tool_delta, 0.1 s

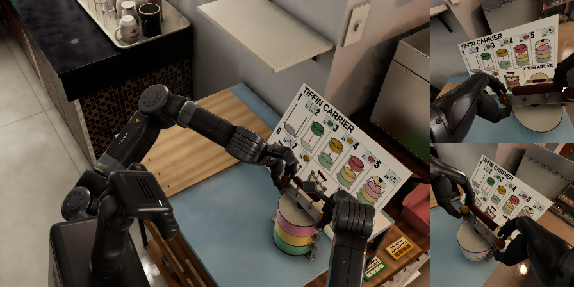R 279 889 593, -24 96 16, 58 0 82, 32, tips 15 23 124, 24 70 125, 6 70 125, -10 41 64, -22 40 57. L 194 892 711, 24 95 -17, -58 0 -82, 32, tips 16 -23 124, 24 -70 126, 6 -70 125, -10 -40 64, -22 -40 58. Base. Camera 1088, 1 73 69, 100 -1 0

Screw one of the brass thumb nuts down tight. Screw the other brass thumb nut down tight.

R499500501505501480499t500500500i500499500m500500500r500500502l501500501 L501500500507499480501t501500500i500500500m500500500r500500501l500500501 B500500500
